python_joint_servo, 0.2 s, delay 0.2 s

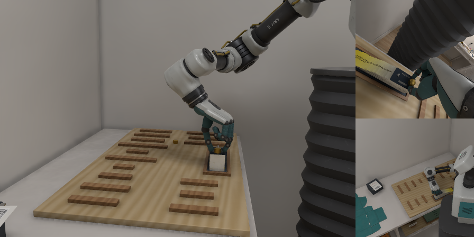R joints -16 54 115 87 -100 -105, 217 -342 86, -1 1 -100, -61 79 2, 12, tips 14 28 124, 16 66 126, 7 44 73, -10 42 64, -21 39 58. Torso joints 443. Base. Camera 907 210 341, -68 -71 -20, -72 69 2
arm.servo_j([-0.277, 0.943, 2.007, 1.525, -1.752, -1.827])
arm.gripper.move(0.012)
arm.move_thumb(0.014, 0.028, 0.124)
arm.move_index(0.016, 0.066, 0.126)
arm.move_middle(0.007, 0.044, 0.073)
arm.move_ring(-0.010, 0.042, 0.064)
arm.move_little(-0.021, 0.039, 0.058)
torso.move(0.443)
base.move(0.000, 0.000, 0.000)

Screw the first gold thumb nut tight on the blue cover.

arm.servo_j([-0.238, 0.887, 1.999, 1.480, -1.845, -1.873])
arm.move_thumb(0.015, 0.028, 0.124)
arm.move_index(0.015, 0.066, 0.126)
arm.move_middle(0.006, 0.044, 0.074)
arm.move_ring(-0.010, 0.041, 0.066)
arm.move_little(-0.021, 0.039, 0.059)
